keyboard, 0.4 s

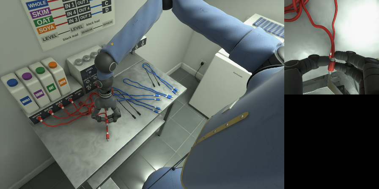R -116 809 458, 0 97 -23, 97 6 23, 8, tips 0 -15 157, 15 15 159, -15 16 160. Base. Camera 898, 8 77 63, 100 -10 0

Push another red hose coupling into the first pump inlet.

> a17 r21 w44 k6 e32 j2 x8
